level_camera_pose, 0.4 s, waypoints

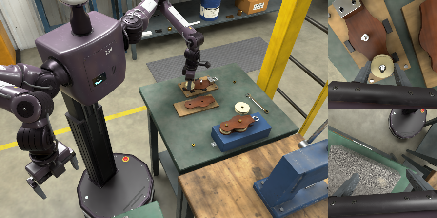R -316 735 412, 0 100 0, 61 0 79, 110. L 143 1020 1171, 0 100 0, -17 0 -98, 50. Base. Camera 1058, 0 72 69, 100 0 0
R421684353500600500561500579110 L536755543500600500483500402050 B500500500

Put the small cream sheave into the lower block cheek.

L536756543500600500483500402041
